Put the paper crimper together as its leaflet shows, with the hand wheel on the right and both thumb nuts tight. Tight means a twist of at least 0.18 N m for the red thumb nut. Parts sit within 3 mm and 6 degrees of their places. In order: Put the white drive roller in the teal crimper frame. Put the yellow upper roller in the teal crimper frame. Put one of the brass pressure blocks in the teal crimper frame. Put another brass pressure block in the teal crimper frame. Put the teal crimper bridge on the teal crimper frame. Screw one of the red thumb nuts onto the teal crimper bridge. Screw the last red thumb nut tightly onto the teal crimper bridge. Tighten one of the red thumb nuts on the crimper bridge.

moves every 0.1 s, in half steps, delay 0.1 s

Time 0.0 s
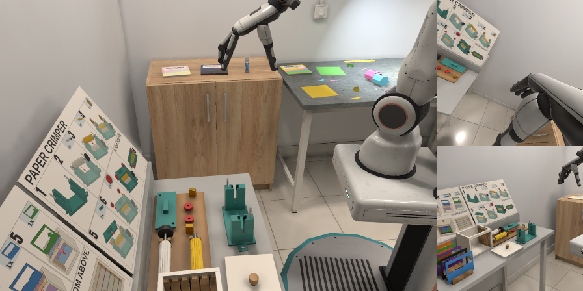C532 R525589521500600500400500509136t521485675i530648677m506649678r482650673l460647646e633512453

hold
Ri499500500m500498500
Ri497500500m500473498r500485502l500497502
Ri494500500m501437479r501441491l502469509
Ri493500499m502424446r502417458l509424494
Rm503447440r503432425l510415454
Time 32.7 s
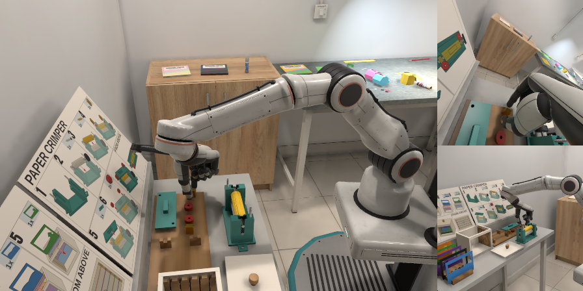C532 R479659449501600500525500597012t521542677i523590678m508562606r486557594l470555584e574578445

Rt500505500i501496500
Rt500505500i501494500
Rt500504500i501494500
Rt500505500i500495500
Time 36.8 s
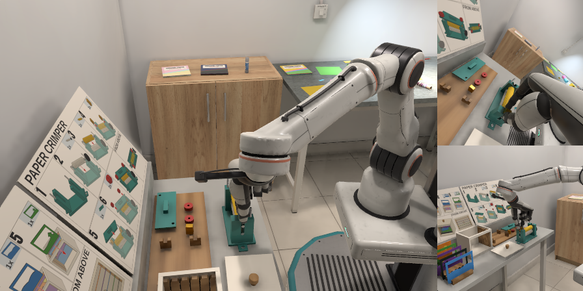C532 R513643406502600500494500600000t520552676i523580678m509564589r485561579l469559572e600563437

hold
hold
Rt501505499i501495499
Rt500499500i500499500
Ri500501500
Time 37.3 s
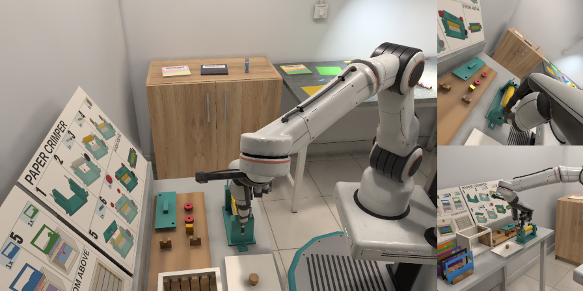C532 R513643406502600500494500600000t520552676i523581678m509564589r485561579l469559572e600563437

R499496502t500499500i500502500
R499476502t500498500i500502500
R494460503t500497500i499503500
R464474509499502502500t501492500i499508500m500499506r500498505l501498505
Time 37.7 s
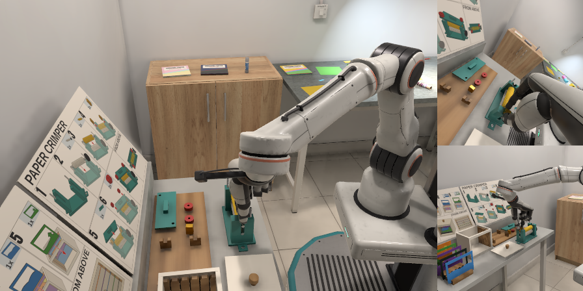C532 R513641406502600500494500600002t520550677i523583678m509564589r485561579l469559572e600563437

R431506515500504500500t501489500i498512500l500498504
R413528519500504500500t501491500m500499510r500497509l501497508
R407532520501504503500m500500506r500499506l501499505
R407532520500506504500m499502505r500500505l501500504
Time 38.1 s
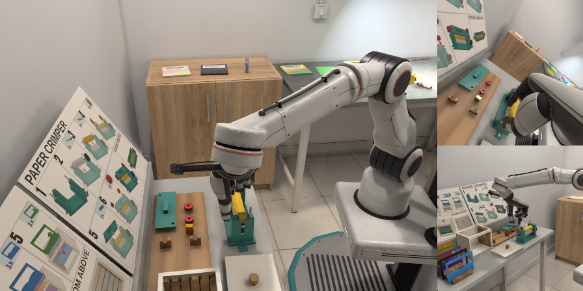C532 R500640408502600500496500600018t521539677i522594678m509562597r485558585l469557577e591569434

R411532518m499500503r500500503l500500502
R434532515500502504500m500500503r500500503l500500502
R459530511500502504500m500500503l500500502
R481516505m500500503r500499502l501500502
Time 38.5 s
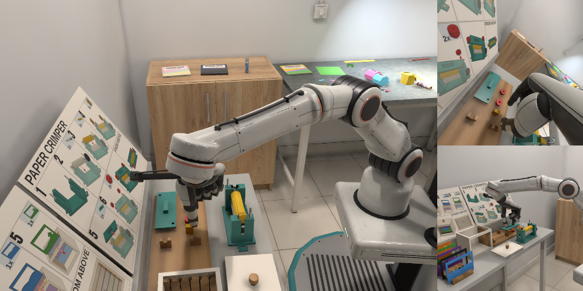C532 R482648411502600500499500600020t521538677i521596679m509562602r486558591l469556582e577581430

hold
R502498501m500499502r500499501l501499501
hold
Rt500503500i500495500
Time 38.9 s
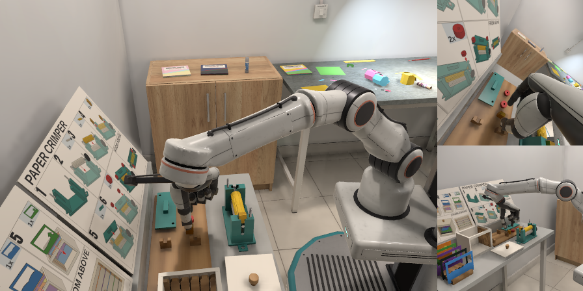C532 R480650412500600500500500600020t521538677i521596679m509562605r486557593l470556584e575582430

R503500502t500505500i500493500
R503504502t500505500i500493500
R503506502t500504500i500495499
R503506502t500501500
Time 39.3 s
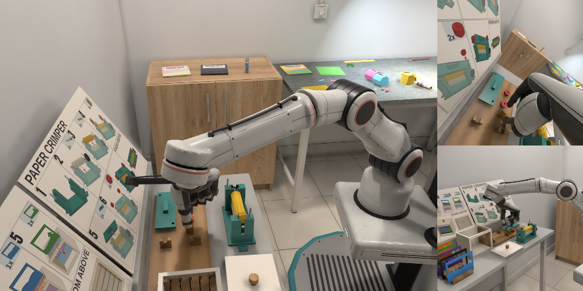C532 R480651412500600500500500600012t521542677i522590679m509562606r486557594l470555584e575582430

R505506503t501505499i501493498m500500499r500500499
R506506501t500502500i500499500m500501500r500500501
R504510500t500504499i500497499m500500499r500501500
R503514502500502500500t500510498i501492498m500500496r500501496l500501497
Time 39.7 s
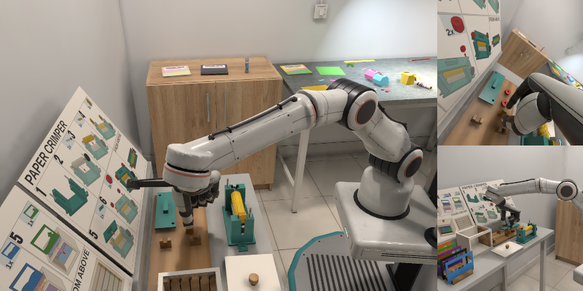C532 R480653412500600500500500600005t522546676i522584677m509562605r486557593l470555584e576582430

R503522502t500500501i500502501m499500500r501500500l500500501
R502524501t500497501m500500502r500500501
R502516501
hold
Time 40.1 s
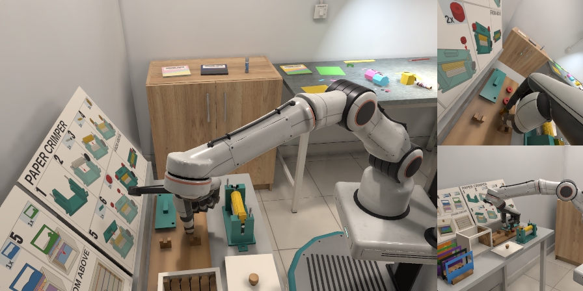C532 R481658412500600500501500600003t521548676i523584678m509562605r486557593l470555584e575582430

hold
hold
Rt500503500i500497500
Rt500505500i500495500
Rt500505500i500495500
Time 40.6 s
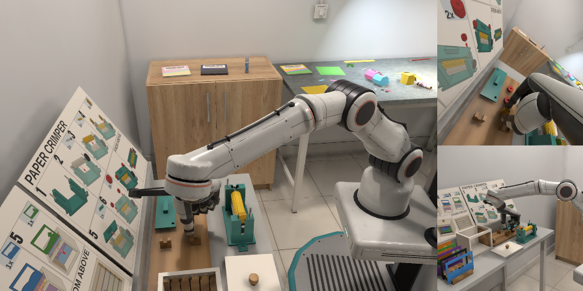C532 R481658412500600500501500600005t521547676i522586678m509562606r486557594l469555585e575582430

Rt500505500i501494500
Rt500500499i500498500
Rt500503499i501495498m500500498r500500499l501500499
Rt500507498i501492497m500499495r500500496l501501496
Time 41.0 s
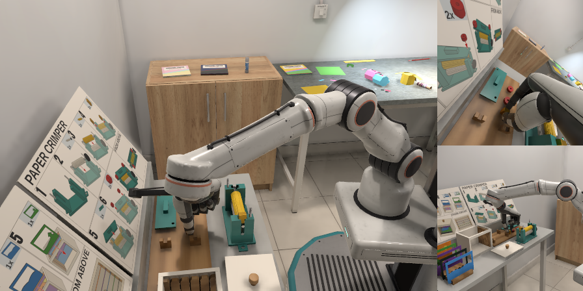C532 R481658412500600500501500600000t521551677i523581679m509562606r486557594l469555585e575582430

Rt501510497i502491496
R502492501m500500495r500500496l501501496
R502466501t501510497i501491497m500500495r500500496l501501496
R502434501r500500496
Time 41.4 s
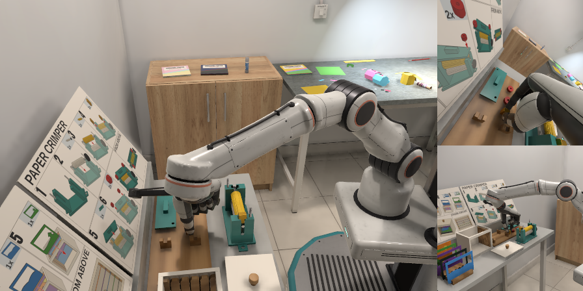C532 R481658412500600500501500600000t521552676i523580678m509561600r486557589l470556581e575582430

R502412501m500500496r500501496l500501497
R502402501m500500496r500501496l500501497
R503398502
R507400504m500500496r500501496l500501497
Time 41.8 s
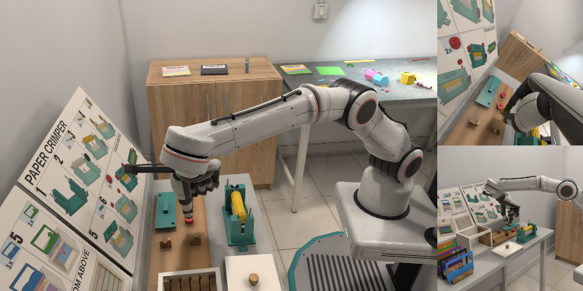C532 R481641412500600500500500600000t521552676i523580678m509562595r486558584l470558576e576582430

R516404512
R530410524500498500500t502509497m500501497r499501497l500501498
R548432540501496498500m500502498r499502498
R562456548501496498500
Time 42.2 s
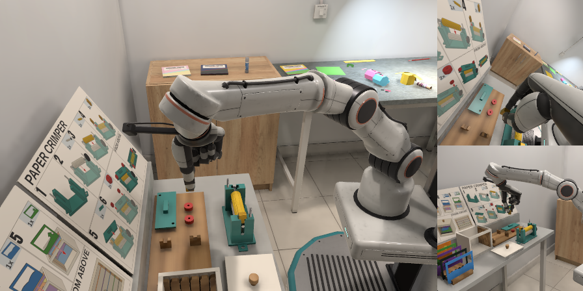C532 R484620414499600500500500600000t521552676i523580678m510562591r486559580l469559573e577580431

R572476556501496498500
R579492563500496500500
R581510564500496500500
R577532559501496498500
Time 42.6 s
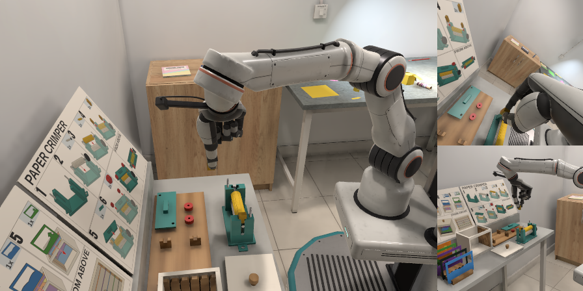C532 R495615424500600500497500600000t521552676i523580678m510564590r486560579l469559573e595564442

R561554547502496497500
R539572532
R522578518
R509572508
